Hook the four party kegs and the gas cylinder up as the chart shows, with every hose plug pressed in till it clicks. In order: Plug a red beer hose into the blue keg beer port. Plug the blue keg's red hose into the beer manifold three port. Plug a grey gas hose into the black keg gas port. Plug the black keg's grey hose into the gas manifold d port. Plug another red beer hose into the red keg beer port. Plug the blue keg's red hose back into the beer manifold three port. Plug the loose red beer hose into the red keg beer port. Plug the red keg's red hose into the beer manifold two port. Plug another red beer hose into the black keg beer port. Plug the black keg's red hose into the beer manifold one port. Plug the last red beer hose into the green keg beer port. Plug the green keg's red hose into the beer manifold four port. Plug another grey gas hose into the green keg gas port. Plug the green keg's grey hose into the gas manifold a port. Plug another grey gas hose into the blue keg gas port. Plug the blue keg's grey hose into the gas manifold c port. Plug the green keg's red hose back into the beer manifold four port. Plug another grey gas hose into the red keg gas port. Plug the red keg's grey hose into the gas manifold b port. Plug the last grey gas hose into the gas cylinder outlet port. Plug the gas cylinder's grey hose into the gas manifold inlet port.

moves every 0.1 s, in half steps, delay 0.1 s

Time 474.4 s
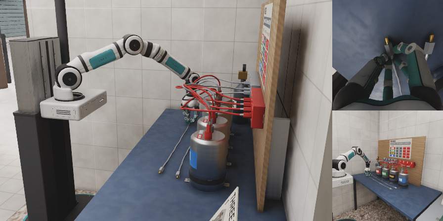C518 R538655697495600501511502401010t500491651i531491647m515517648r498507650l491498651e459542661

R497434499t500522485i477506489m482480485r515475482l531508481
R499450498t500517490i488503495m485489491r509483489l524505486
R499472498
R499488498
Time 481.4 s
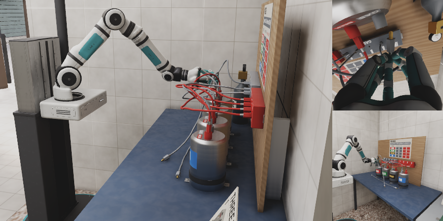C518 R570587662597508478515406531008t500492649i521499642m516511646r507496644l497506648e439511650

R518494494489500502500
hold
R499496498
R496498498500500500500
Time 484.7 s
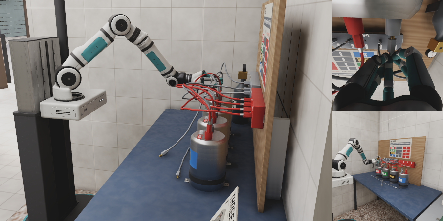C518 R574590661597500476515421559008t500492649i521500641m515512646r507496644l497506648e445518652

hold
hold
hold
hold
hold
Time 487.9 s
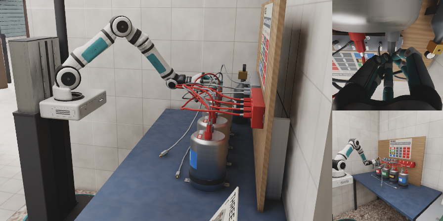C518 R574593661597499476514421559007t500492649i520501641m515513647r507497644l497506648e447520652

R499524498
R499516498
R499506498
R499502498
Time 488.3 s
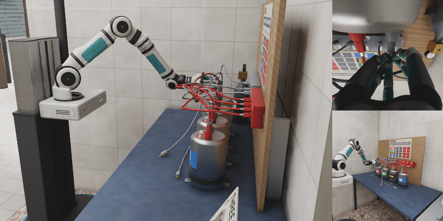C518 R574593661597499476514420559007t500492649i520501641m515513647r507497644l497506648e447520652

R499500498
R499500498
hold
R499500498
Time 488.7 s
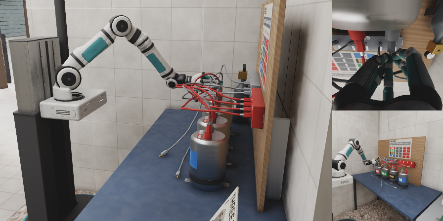C518 R574593661597500476515421559007t500492649i521501641m515513647r507496644l497506648e446519652

hold
hold
Ri473502483m472470470r516472470l542504464
Rt500521484i480500490m478478480r508483484l529501479
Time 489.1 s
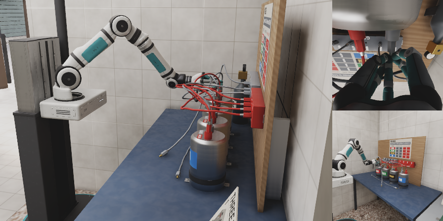C518 R574593661597501476515421559007t500492649i521501641m515513647r507496644l497506648e446519652

Rt500499494i495496500m491496494r493504498l502496494
Rt500481498i507492505m501510500r477526503l476489499
Rt500481500i510491506m503513500r476529504l473487498
Rt500484500i511489506m506514501r476531504l477488498
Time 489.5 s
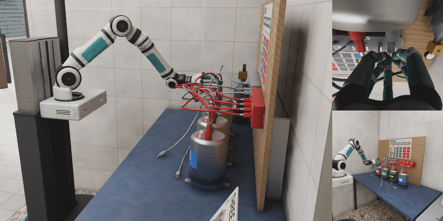C518 R574593661597501476515421559009t500485647i521501642m513514645r503497641l491503647e446519652

Ri510488504m504507501r478531503l489492500
Ri509487503m502502500r482526501l497496500
Rt500499499i509489503r485522502
Ri506489502m500499500r490516503
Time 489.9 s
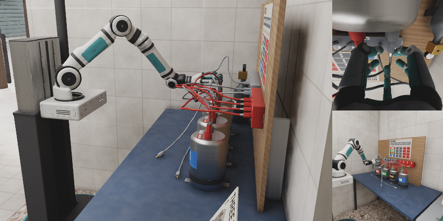C518 R574593662597501476515421559046t500470647i530496646m518526647r480525642l470491646e446519652

Ri501491501r494510504
Ri499493500r499503503
Ri497494500r503497503
Ri496495500r506492502
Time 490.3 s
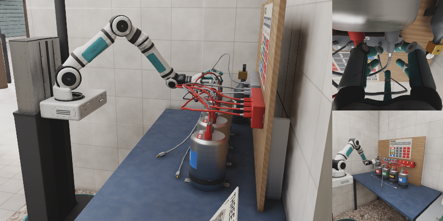C518 R574593662597501476515421559058t500470646i535488648m518525647r471541646l470490646e446519652

R495498496i495496499r507490501
R478496501i494497499r507489500
R457492506i494497499r507490499
R441492509500500504500i493498498r505491499
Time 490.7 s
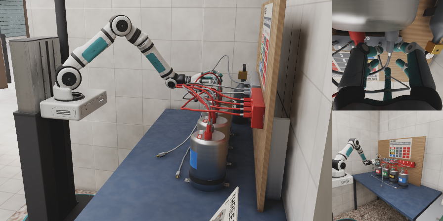C518 R572593662597501476515421559051t500470646i534487648m518525647r478532648l470490646e445518652

R429500514501500509500i495501499r504493499
R422514518503500512500i499505499
R422528520505500516500i501505500
R421538519504500519500
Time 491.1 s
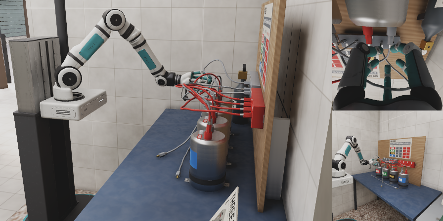C518 R558594665597507476520421559044t500470646i528487647m518525647r483523647l470490646e437511653

R421542519505500520500r499502500
R419538520507500519500
R416532519506502518500
R413520521504502519500
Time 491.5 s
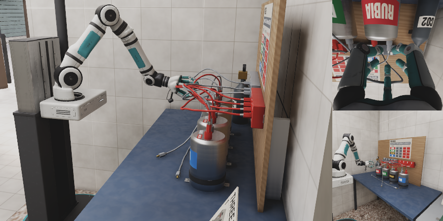C518 R540604670595522477531423555044t500470646i528490646m518525647r483523647l470490646e429507655

R412510519504500519500r499501500
R417506505504500519500
R425506483504502519500
R443510446512500521500
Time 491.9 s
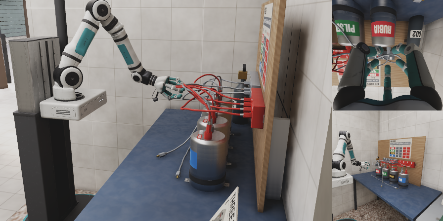C518 R521608673591535478541426553045t500470646i529490646m518525647r482524647l470490646e419501654

R460516412523496524500
R472514410532490527500
R475510426536488530500
R477508441529492529500
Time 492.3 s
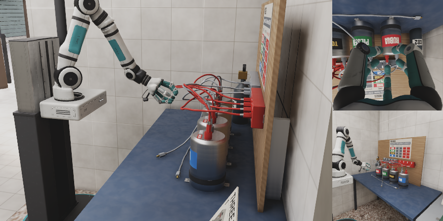C518 R512611658584553488553427543045t500470646i529490646m518525647r482525647l470490646e408494641

R483506452521494527500
R487506459518494527500
R485508451512496532500
R480510438505496544500
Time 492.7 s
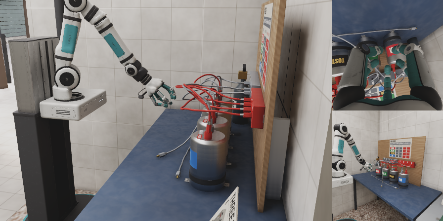C518 R508614648571570504565432533045t500470646i529490646m518525647r482525647l470490646e399491633

R480510438499496545500
R484512445491498540500
R488512452486500536500
R487510454483500538500
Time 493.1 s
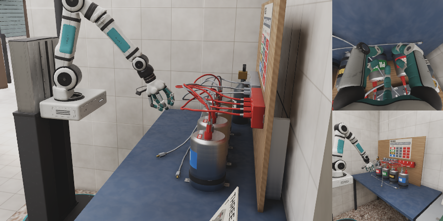C518 R503617636546589505582456536045t500470646i529490646m518525647r482525647l470490646e400491630

R485510451474500543500
R486512448465500544500
R489514453460500542500
R492514458456500540500
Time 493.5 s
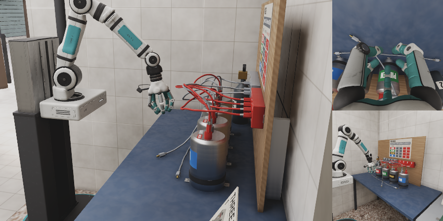C518 R499619624516598487591490540045t500470646i529490646m518525647r482525647l470490646e410494630

R491516461454500536500
R493522465455500531500
R498528469462500527500
R500532477472500519500
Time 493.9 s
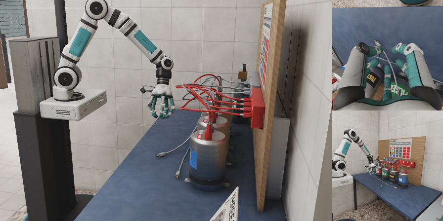C518 R496623614490589456589528536045t500470646i529490646m518525647r482525647l470490646e426500634

R502526487484498512500
R501514495492498507500
hold
R497502499
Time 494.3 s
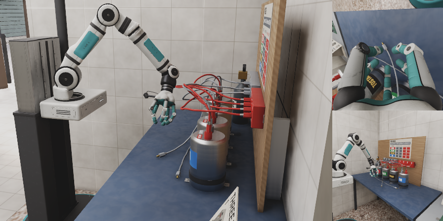C518 R497628610481580443585542531045t500470646i529490646m518525647r482525647l470490646e436507636

hold
hold
hold
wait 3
R488490488501504497500
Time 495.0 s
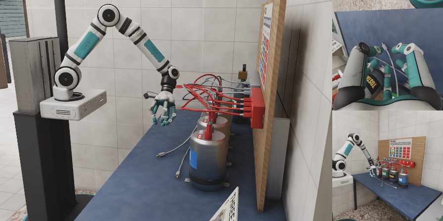C518 R497628610481580443585543532045t500470646i529490646m518525647r482525647l470490646e436507636

R485484479500506496500
R521498472499508482500
R564518471500508468500
R583528475500508461500
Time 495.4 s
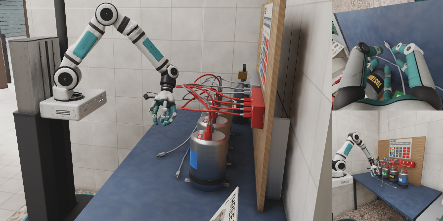C518 R500628605486581444590534527045t500470646i529490646m518525647r482525647l470490646e435506634

R578528480502506460500
R566522482502504468500
R550516487501504481500
R533510492501502490500
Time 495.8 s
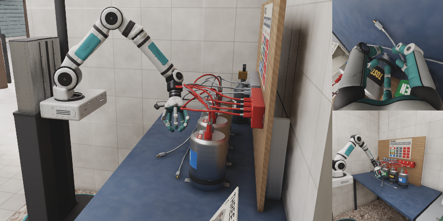C518 R517634601504583445597511523045t500470646i529490646m518525647r482525647l470490646e441510632

R514504496
R502500496
hold
hold
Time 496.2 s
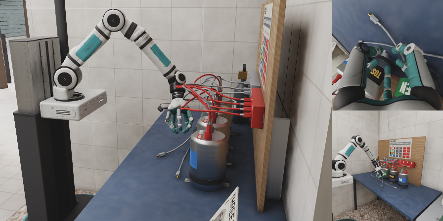C518 R520635600506583445597508522045t500470646i529490646m518525647r482525647l470490646e443512632

hold
R511516515503498498500
R524536525505496497500
R525550511507494496500
R520556491507494496500
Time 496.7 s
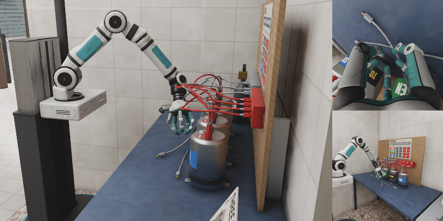C518 R523639603507584447597507524045t500470646i529490646m518525647r482525647l470490646e446515633

R514548480505496497500
R509536481t500501500i499501500m499499500r501499500
R504520486t500505500i495502500m497496500r503496500l504502500
R502510492t500508500i492503500m495493500r505493500l507503500
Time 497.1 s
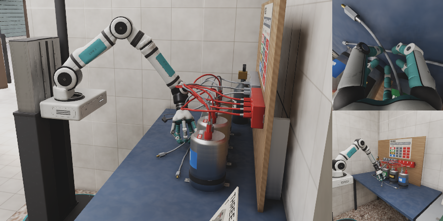C518 R527650601510586450596504527045t500470646i529490646m518525647r482525647l470490646e452521631

R500504496t500510500i490503500m494491500r507491500l510504500
Rt500511500i489504500m493491500r507490500l511503500
Rt500505500i495502500m497496500r503495500l510503500
Rt500505500i495502500m497496500r503496500l505501500
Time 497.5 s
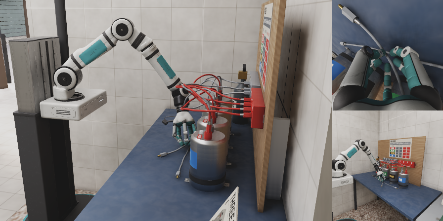C518 R528652600510586450596504527025t500480647i519494647m512516647r488516647l479493647e453522630

Rt500501499i498501499m498498499r502498499l501500499
Rt500505498i493502496m495493496r505494496l505502497
Rt500509496i488504493m492489493r508490493l510503494
Rt500510495i487504492m492488492r508489492l512504493
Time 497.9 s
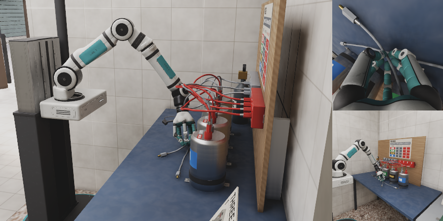C518 R528652600510586450596504527015t500484646i514496646m509513646r491512646l485495646e453522630

R496498500i490503495r507491494l509503495
R488496503501500502500
R462490511501498506500m493493495
R435484520503496512500
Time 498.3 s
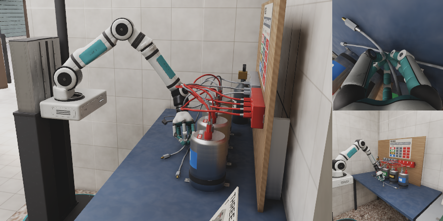C518 R527652600510586450596505527006t500488644i509496644m508508644r493507644l490495643e452522630

R418478527503496517500
R413476530503498521500
R413468530503498521500
R419458531503498521500
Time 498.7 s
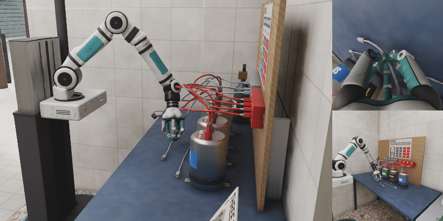C518 R510648606501587452594516530006t500489644i509496644m508508644r493507644l490496643e445514633

R431440533503498521500
R447426531504496523500
R461414521506496522500
R469412502503498521500
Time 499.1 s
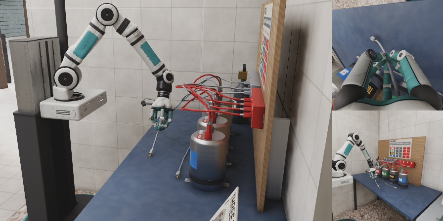C518 R495635613489588453590529533005t500489644i509496644m507507644r492507644l490496643e434505635

R475424469503498521500
R476444435503498521500
R477462421503498521500
R474476425503498521500
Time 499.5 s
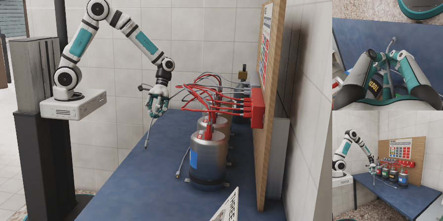C518 R489620607476586455584542536005t500489644i509496644m507508644r492507644l490496643e425500631

R467488436503496524500
R460496447502496524500
R456500452504496526500
R453500451502496527500
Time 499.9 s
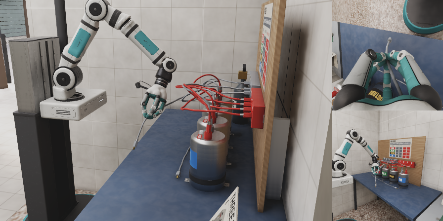C518 R482616593463582457574554539005t500489644i509496644m507508644r492507644l490496643e426500626

R452502449502496527500
R449504449503496526500t500504498
R450506455500496521500
R454508464499498514500
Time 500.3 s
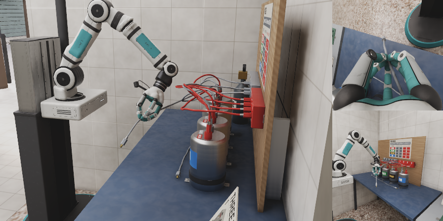C518 R476615586450576458562565544008t500492642i509500642m507512644r493512644l491500641e429502623

R458510471
Rt500492505i506493505m503501502r496500502l491491507
R467512480499502505500t500495503i502495503m500497499r498495499l496493505
Rt500501500i496497499m496492496r501490496l501494502
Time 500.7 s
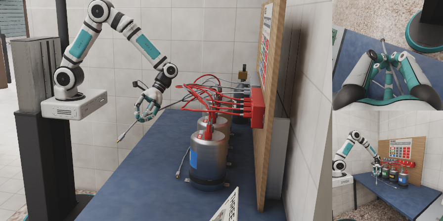C518 R473615583447574458558568545010t500491643i509501642m508513645r495515645l491503640e429502622

R496502498t500497501i503498502m500500501r499499501l498498503
Rr498502502
Rm502503503r498503503
Rt500499501m501501501
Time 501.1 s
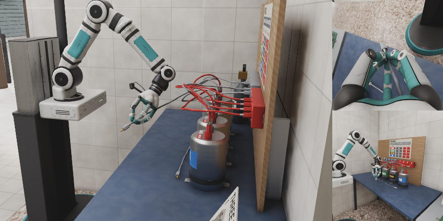C518 R469616580445572458557569544012t500486646i512496646m508511646r492511646l486496646e429503621

hold
Rr501499499
R496498498t500499500i502499500m500500499r500500499l499499500
R487498489
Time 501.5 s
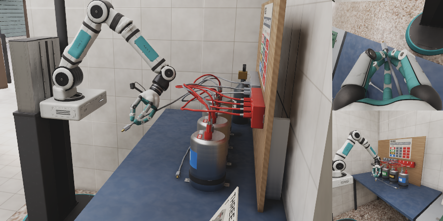C518 R470616581445572458557569544016t500485647i514496647m509513647r490513647l485495647e430503621

R474498480m501501500
R468500477t500499500
R469500479
R477498481
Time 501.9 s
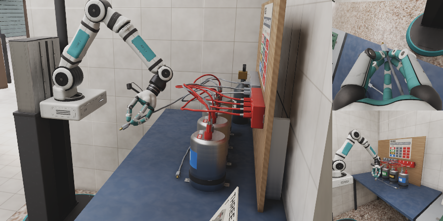C518 R466617577445572458557569544017t500484647i516495647m510514647r490513647l484495647e427502620

R484498489
hold
R496500498
hold
